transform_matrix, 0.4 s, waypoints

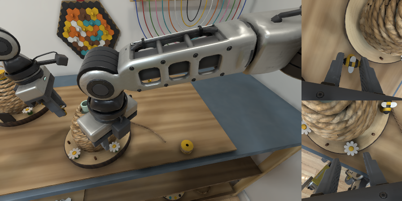R 304 145 107, 9 15 -99, 86 -52 0, 40. L 372 344 111, 10 -15 -98, -86 -51 -1, 28. Base. Head 10 42. Camera 122 15 420, 73 13 -67, 18 -98 0
right matrix: 0.508 0.857 0.090 0.304 0.844 -0.515 0.146 0.145 0.171 0.002 -0.985 0.107; gripper: 0.040
left matrix: 0.505 -0.858 0.097 0.372 -0.845 -0.514 -0.147 0.344 0.176 -0.007 -0.984 0.111; gripper: 0.028
base: 0.000 0.000 0.000
head: 0.179 0.734

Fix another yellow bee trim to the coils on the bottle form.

right matrix: 0.507 0.857 0.090 0.304 0.845 -0.515 0.145 0.144 0.171 0.002 -0.985 0.108
left matrix: 0.563 -0.820 0.099 0.307 -0.808 -0.572 -0.143 0.307 0.174 0.001 -0.985 0.099; gripper: 0.020
